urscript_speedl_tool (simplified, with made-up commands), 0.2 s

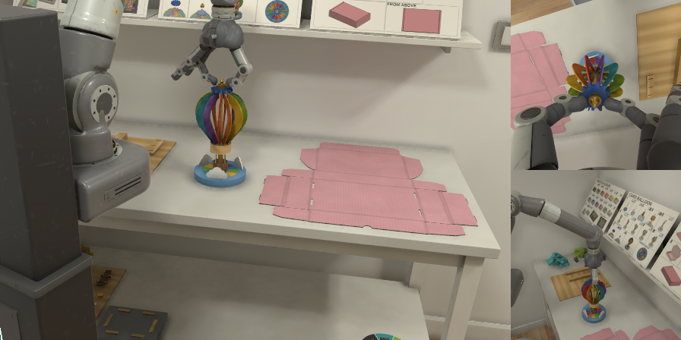R -73 392 1430, 0 100 0, -91 0 41, 26, tips 0 -26 158, 30 125 157, 0 23 160, -30 124 157. Base. Camera 666, 2 41 91, 100 -5 0

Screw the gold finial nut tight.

speedl(in_tool([0.006, 0.002, 0.001, -0.01, -0.01, -1.86]), a=5)
rq_move(212)
set_thumb([0.000, 0.000, 0.000])
set_index([0.000, 0.000, 0.000])
set_middle([0.000, 0.000, 0.000])
set_ring([0.000, 0.000, 0.000])
set_base([0.000, 0.000, 0.00])
